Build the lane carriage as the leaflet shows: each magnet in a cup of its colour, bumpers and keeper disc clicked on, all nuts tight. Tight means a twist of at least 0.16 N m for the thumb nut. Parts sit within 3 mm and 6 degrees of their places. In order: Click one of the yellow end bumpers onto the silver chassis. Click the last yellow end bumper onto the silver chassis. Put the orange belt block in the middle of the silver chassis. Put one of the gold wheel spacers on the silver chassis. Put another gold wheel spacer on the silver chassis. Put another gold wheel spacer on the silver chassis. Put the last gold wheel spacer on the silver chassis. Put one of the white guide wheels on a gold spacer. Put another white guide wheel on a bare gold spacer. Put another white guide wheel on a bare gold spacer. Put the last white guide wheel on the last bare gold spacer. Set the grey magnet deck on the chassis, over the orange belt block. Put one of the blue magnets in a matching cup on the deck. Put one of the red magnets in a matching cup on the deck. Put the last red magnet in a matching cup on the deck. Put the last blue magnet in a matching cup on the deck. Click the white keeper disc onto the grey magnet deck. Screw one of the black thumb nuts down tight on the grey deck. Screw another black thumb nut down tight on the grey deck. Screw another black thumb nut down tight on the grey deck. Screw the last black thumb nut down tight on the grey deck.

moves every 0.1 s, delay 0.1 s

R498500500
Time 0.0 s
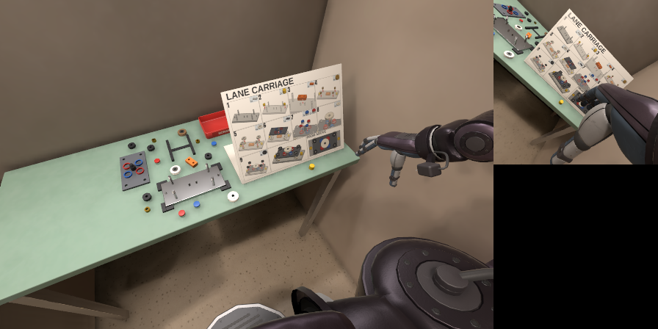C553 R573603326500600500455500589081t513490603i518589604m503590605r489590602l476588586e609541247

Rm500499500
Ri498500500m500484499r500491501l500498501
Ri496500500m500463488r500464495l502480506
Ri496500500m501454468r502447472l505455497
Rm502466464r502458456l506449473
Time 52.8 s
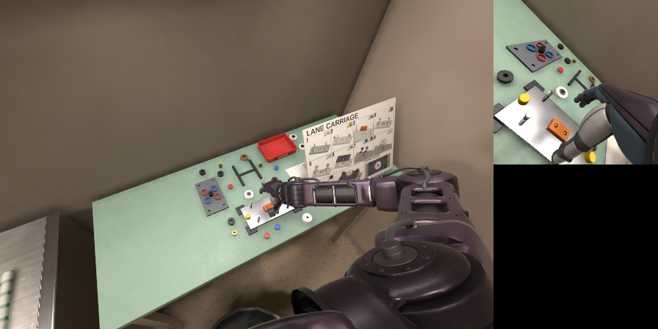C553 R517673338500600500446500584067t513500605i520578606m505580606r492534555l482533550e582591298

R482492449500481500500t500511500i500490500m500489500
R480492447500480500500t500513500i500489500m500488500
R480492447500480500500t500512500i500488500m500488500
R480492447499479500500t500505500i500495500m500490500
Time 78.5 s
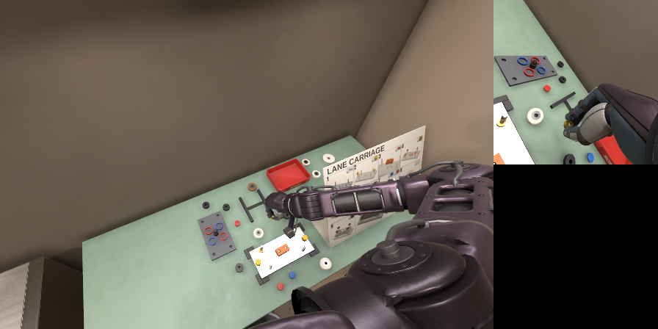C553 R524665322500600501427500568008t511525605i520545606m505546605r492534550l482534545e592580293

R546503463
R542507467
R535512472t504510498m500499500r500501499
R524517480500501500500
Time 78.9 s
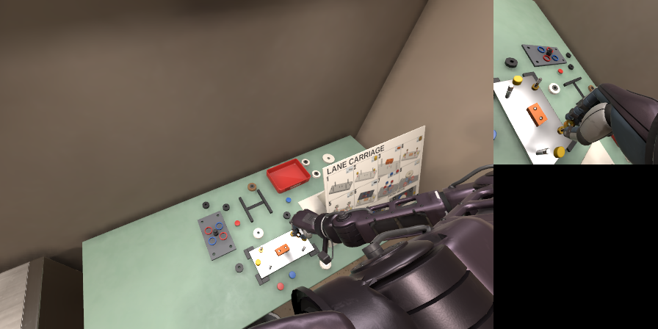C553 R541668309500600500427500568008t512525605i520545606m505546605r492535550l482534545e599571287

R514519489
R505516495
R501508498
hold
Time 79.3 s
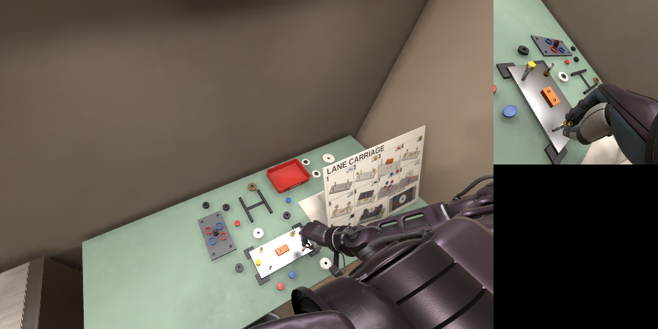C553 R545674305500600500427500569008t512525605i520545606m505546605r492535550l482534545e599574285

hold
hold
R499500502499500501500e499499503
R498501503498500502500e499499503
R498501503499500503500e499501501
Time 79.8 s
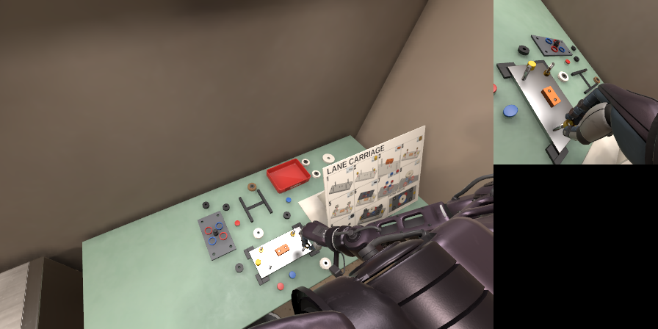C553 R545674306499600500427500569008t512525605i520545606m505546605r492535550l482534545e599574285

R498502502499500504500
R498503501
R499505500
R498505500
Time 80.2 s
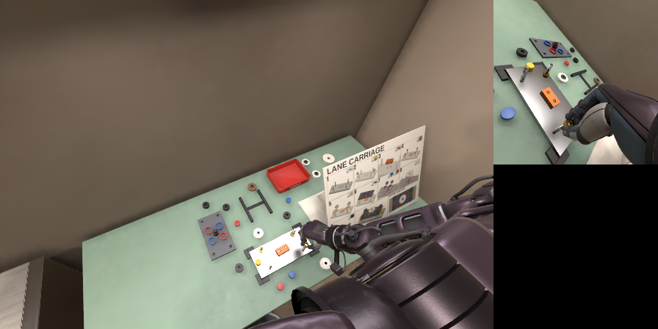C553 R545675306495600498427498569008t513525605i520546606m505546605r492535550l482534545e599576285

R498505500
R498506500
R499506500
R499506500
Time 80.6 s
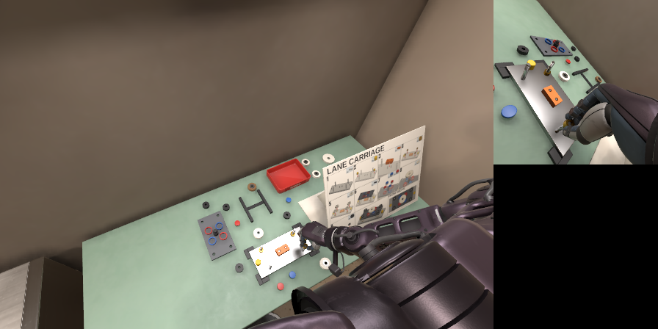C553 R544678306495600498427498569008t513525605i520546607m505546605r492535550l482534545e598577285

R499505500
R498505500
R499506500
R499499500
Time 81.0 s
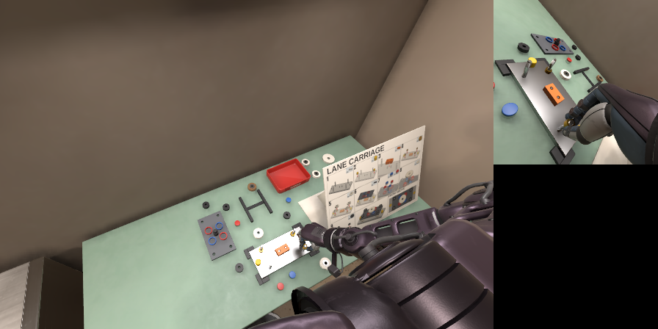C553 R544680306495600498427498569008t513525605i520546607m505546605r492535550l482534545e598579285

Rt501509498i499496498
hold
hold
hold
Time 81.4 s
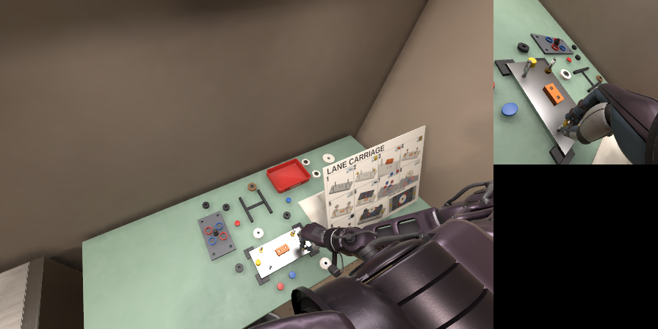C553 R544679306495600498427498569008t512525605i520545606m505546605r492535550l482534545e598579284

hold
hold
hold
R498500500
R498502500
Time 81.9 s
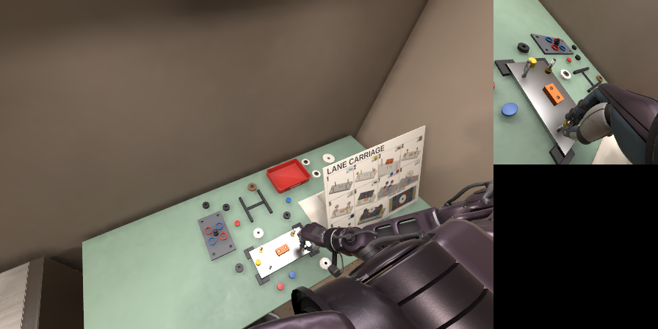C553 R544679306495600498427498569008t512525605i520545606m505546605r492535550l482534545e598579284

R499504500
R499505500
R499505500
R499505500
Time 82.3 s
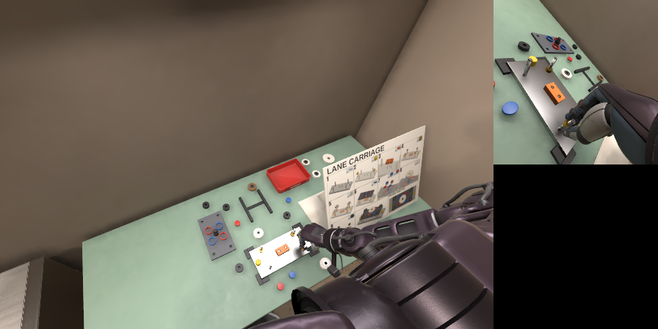C553 R544681306495600498427498569008t512525605i520545606m505546605r492535550l482534545e598581284

R499505500
R499505500
R498505500
R498505500
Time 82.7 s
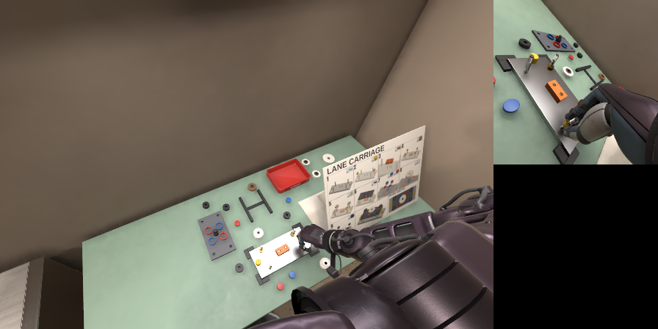C553 R545683306495600498427498569008t512525605i520545606m505546605r492535550l482534545e597583283

R499505500
R499505500
R499505500
R499505500
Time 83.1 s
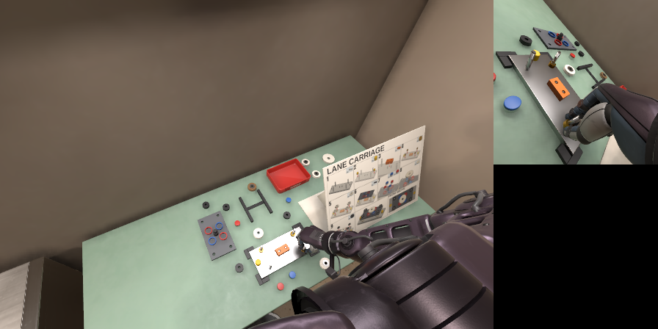C553 R544685306495600498427498569008t512525605i520545606m505546605r492535550l482534545e596585283

R499504500
hold
hold
R498500500500499500500t502508498i500499499
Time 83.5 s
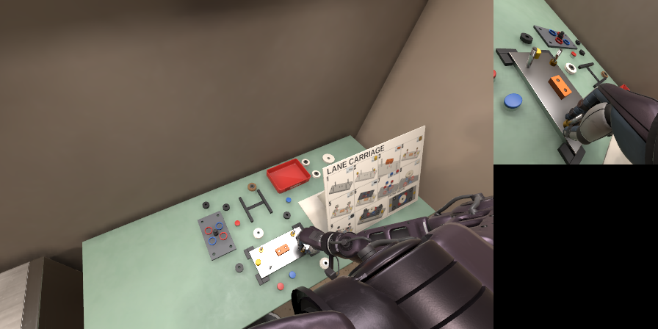C553 R545686306495600498427498569008t512525605i520545606m505546605r492535550l482534545e596586283

Rt501503499i500499500
R499500500500499500500t500499500i500501500m500501500
R499499500t500497500i499503501m500503500
R499498500t500495500i500506501m500506500
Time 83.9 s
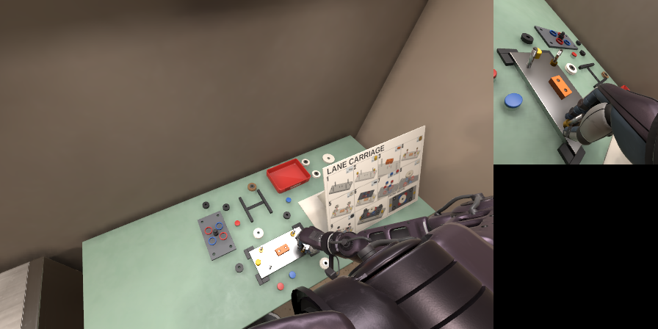C553 R544686306495600498427498568009t512524605i520546607m505546605r492535550l482534545e596586282

R498494500t501489499i499518499m500513500r500499502l500500501
R498484500500500498500t501494499r500498503l500499503
R497473500501501496500t501500499i500512498
R494460501501499496500t500503500i500501499r500499503l501499502
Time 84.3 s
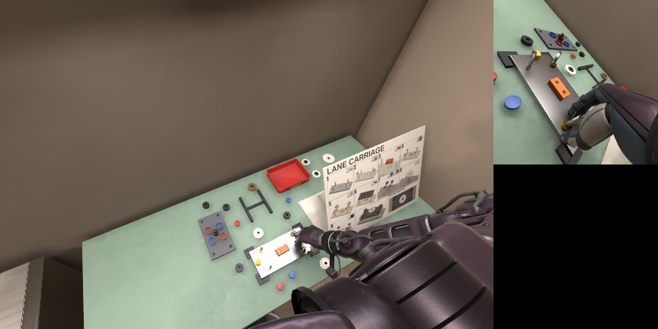C553 R544684306496600498426498568030t512516604i519559607m506557605r492534551l482534547e597583284

R487454502501496497500l500500501
R472462506501492499500l500500502
R457475510501490500500t500501500r500500501
R447488513500489500500i501499500
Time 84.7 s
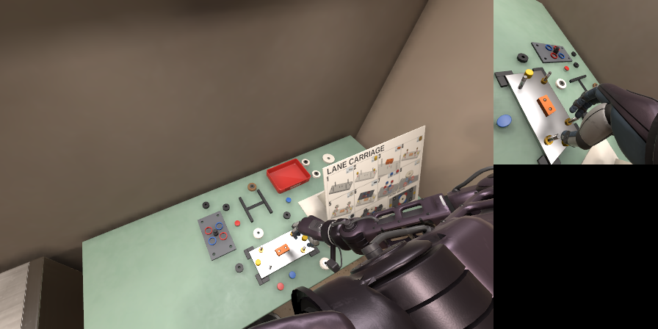C553 R539668308500600500423500564029t513518604i519561606m505560605r492533554l482533549e599571288

R444495514500489500500r500501501
R443499514500489500500
R443500513500489500500
R444500513500490500500e464521528
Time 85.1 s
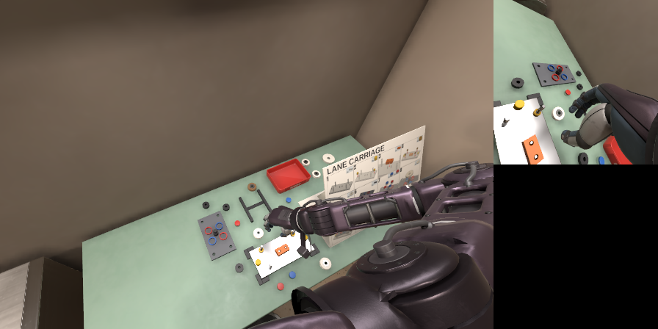C553 R515665313500600500414500550028t513519604i520560606m505560605r492534555l482533550e588583297

R444500513500490500500
R444499514500489500500
R444499513500489500500
R444499513500489500500
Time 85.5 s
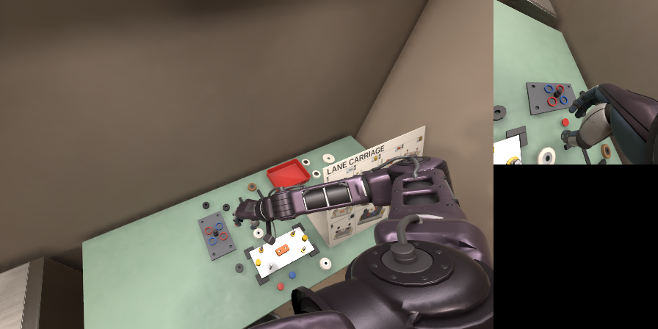C553 R495665318500600500408500539028t513519604i520560606m505560605r492534555l482533550e575589305

R445500513500490500500
R445499513500490500500
R444499513501490500500
R444499513501489500500
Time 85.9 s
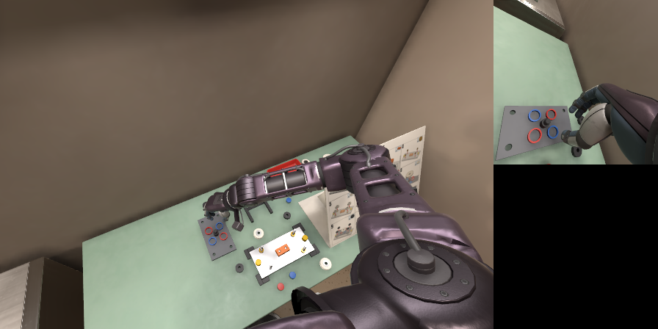C553 R473665323500600499403500524028t513519604i520560606m505560605r492534555l482533550e555591315

R445500512500489500500
R445499512500490500500
R447499512500490500500
R455499510501492501500
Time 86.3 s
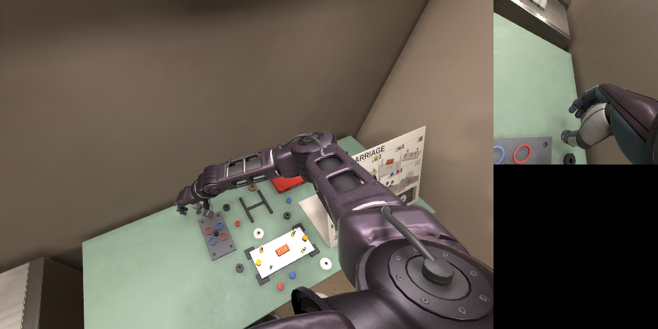C553 R451665328501600500400501510028t513519604i520560606m505560605r492534555l482533550e531588320

R465499508501494501500
R481499504500496500500
R493499500500498500500
hold
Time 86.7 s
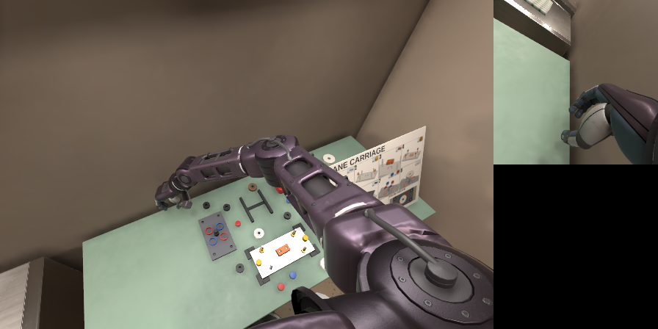C553 R437665332501600499400501500028t513519604i520560606m505560605r492534555l482533550e515589317

hold
hold
R499500499
hold
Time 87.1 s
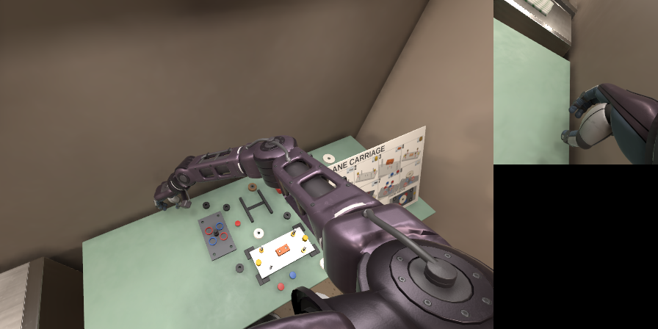C553 R437665332500600500400500500028t513519604i520560606m505560605r492534555l482533550e515589317

Re502505498
Re506512495
Re507518492
Re506520490
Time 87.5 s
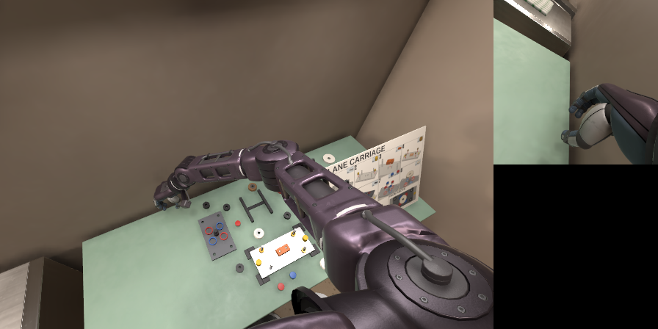C553 R436665332500600500400500500028t513519604i520560606m505560605r492534555l482533550e516591316

Re505520488
Re503520487
Re502520486
Re500520485
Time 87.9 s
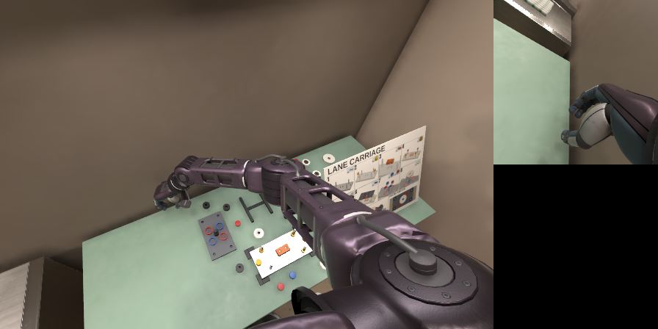C553 R436665332500600500400500500028t513519604i520560606m505560605r492534555l482533550e518599312

Re499516487
hold
hold
hold
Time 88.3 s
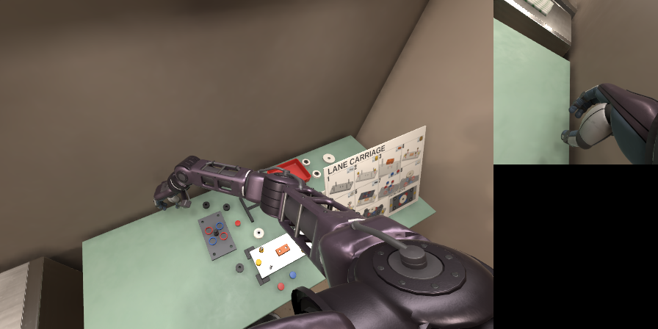C553 R436665332500600500400500500028t513519604i520560606m505560605r492534555l482533550e518605307

hold
B498495505
B495487514
B493478523
B490470531
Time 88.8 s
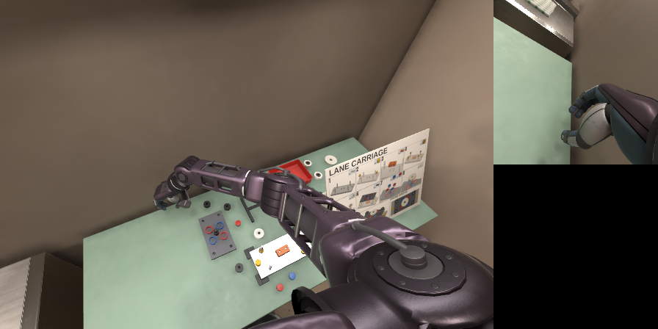C553 R437665332500600500400500500028t513519604i520560606m505560605r492534555l482533550e519605307

B487462539
B485455547
B484449552
B483444557
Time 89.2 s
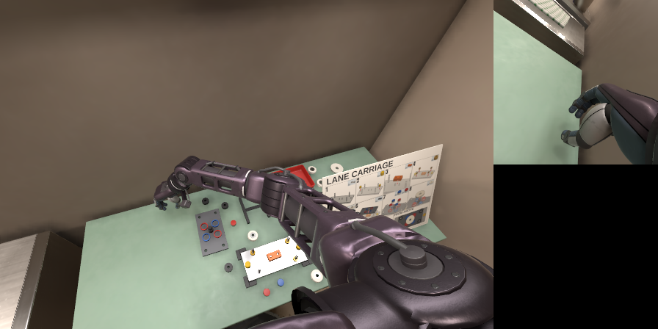C553 R437665332500600500400500500028t513519604i520560606m505560605r492534555l482533550e517605307

B482440562
B482439564
B481437565
B481437564
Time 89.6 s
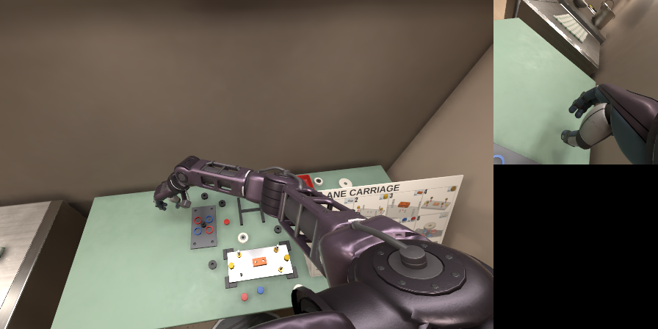C553 R436665332500600500400500500028t513519604i520560606m505560605r492534555l482533550e517605307

B482439563
B483442560
B484446555
B484450551
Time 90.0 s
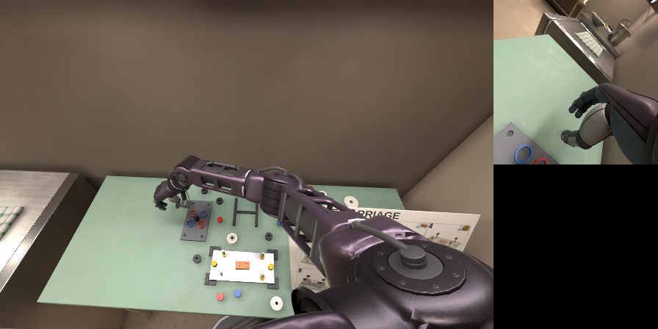C553 R436664332500600500400500500028t513519604i520560606m505560605r492534555l482533550e516605307

B486456545
B488464538
B491472530
B493480521
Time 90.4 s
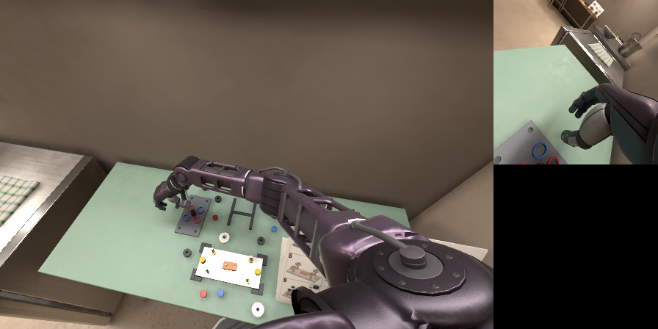C553 R436664332500600500400500500028t513519604i520560606m505560605r492534555l482533550e516605307

B496488512
hold
hold
hold
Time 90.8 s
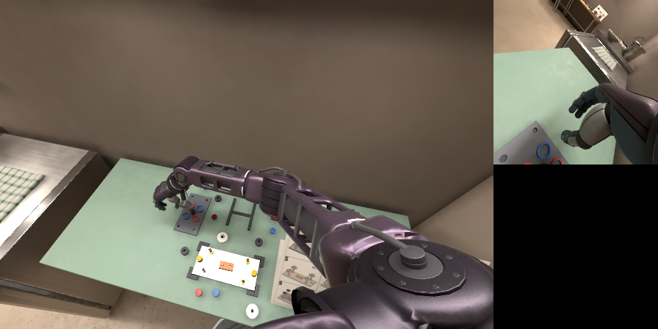C553 R436665332500600500400500500028t513519604i520560606m505560605r492534555l482533550e517605307

hold
hold
R517499499500499500500
R533500499500498500500
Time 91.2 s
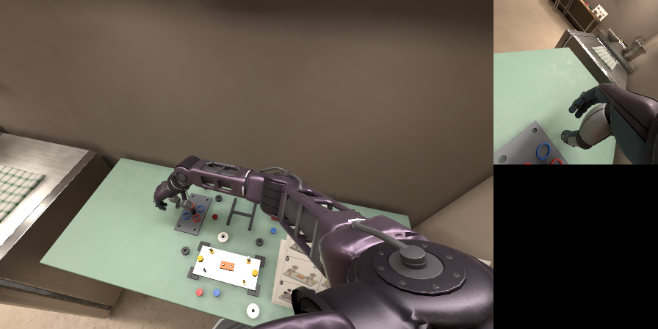C553 R437665332500600500400500500028t513519604i520560606m505560605r492534555l482533550e518605307

R549500499500497500500
R556500499500497501500
R559500499500497500500
R560501499500497500500
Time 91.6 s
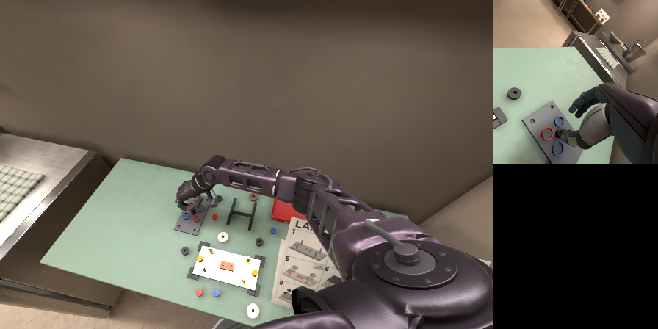C553 R457665332499600500400499496028t513519604i520560606m505560605r492534555l482533550e535606308

R559500499500496500500
R560500499499496500500
R560501500499497499500
R560501500500497499500
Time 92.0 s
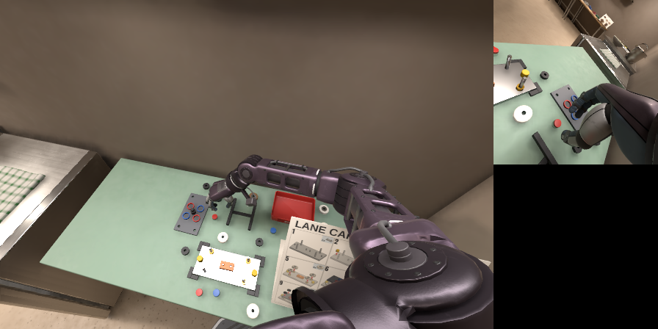C553 R481665333499600500400499491028t513519604i520560606m505560605r492534555l482533550e557603306

R560501499500497500500
R560500499499496500500
R559500497499496500500
R558500495500497499500
